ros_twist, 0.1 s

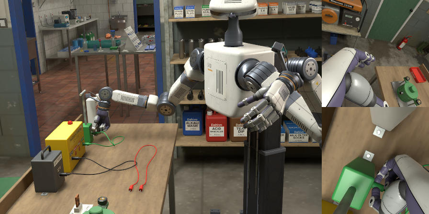R 532 -563 48, 60 50 -63, -34 -55 -76, 0, tips 16 36 105, 18 59 108, 7 45 63, -10 43 56, -22 42 50. L 326 492 426, 73 -44 -52, -46 -88 11, 96, tips 15 12 123, 21 -106 124, 4 -106 125, -13 -107 122, -28 -104 102. Base. Camera 949 1422 782, -36 -89 -29, -92 38 -4

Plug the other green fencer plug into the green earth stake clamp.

right_twist: {linear: {x: -0.002, y: -0.002, z: 0.005}, angular: {x: 0.00, y: 0.00, z: 0.00}}
right_gripper: {position: 0.004}
right_thumb: {thumb_x: 0.002, thumb_y: -0.021, thumb_z: 0.007}
right_index: {index_x: -0.001, index_y: 0.024, index_z: 0.002}
right_middle: {middle_x: 0.000, middle_y: 0.000, middle_z: 0.000}
right_ring: {ring_x: 0.000, ring_y: 0.000, ring_z: 0.000}
right_little: {little_x: 0.000, little_y: 0.000, little_z: 0.000}
left_twist: {linear: {x: 0.000, y: 0.000, z: 0.000}, angular: {x: 0.00, y: 0.00, z: 0.00}}
left_gripper: {position: 0.096}
left_thumb: {thumb_x: 0.000, thumb_y: 0.000, thumb_z: 0.000}
left_index: {index_x: 0.000, index_y: 0.000, index_z: 0.000}
left_middle: {middle_x: 0.000, middle_y: 0.000, middle_z: 0.000}
left_ring: {ring_x: 0.000, ring_y: 0.000, ring_z: 0.000}
left_little: {little_x: 0.000, little_y: 0.000, little_z: 0.000}
cmd_vel: {linear: {x: 0.000, y: 0.000}, angular: {z: 0.00}}
